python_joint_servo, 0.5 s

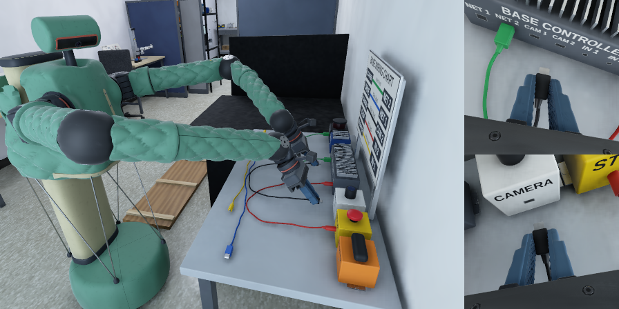R joints 104 32 -117 86 -116 53 73, 1018 -186 51, 62 -6 -79, -10 -100 0, 16. L joints 99 23 -109 82 -119 62 78, 1015 55 52, 62 8 -78, 12 -99 -1, 16. Torso joints 529. Base. Camera 979 -941 586, -25 85 -46, 96 26 -4
right.servo_j([1.808, 0.567, -2.042, 1.498, -2.020, 0.934, 1.272])
right.gripper.move(0.016)
left.servo_j([1.720, 0.407, -1.902, 1.438, -2.083, 1.091, 1.359])
left.gripper.move(0.016)
torso.move(0.529)
base.move(0.000, 0.000, 0.000)

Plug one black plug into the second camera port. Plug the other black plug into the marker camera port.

right.servo_j([1.785, 0.562, -2.040, 1.451, -1.993, 0.849, 1.152])
right.gripper.move(0.000)
left.servo_j([1.695, 0.397, -1.895, 1.384, -2.069, 0.991, 1.230])
left.gripper.move(0.000)
